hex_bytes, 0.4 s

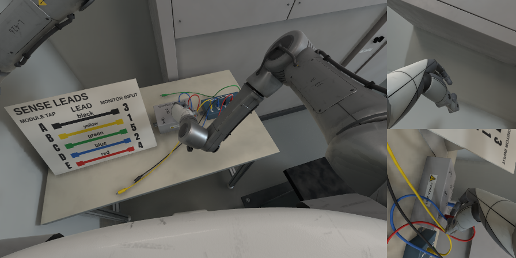R -18 599 475, 42 52 75, -87 -1 49, 0, tips 18 41 122, 19 63 123, 7 48 68, -11 46 60. L -323 146 545, -55 70 45, -8 49 -87, 13, tips 16 -30 122, 18 -71 124, 6 -47 80, -11 -44 71. Base. Head -7 58. Camera 696, 0 85 53, 100 0 0

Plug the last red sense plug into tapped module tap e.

8767F9859800800800FEA80C8937BE81A7807B28008008008008008008027FD806800800800DEC800800800800800800800800800800800800800800800800800
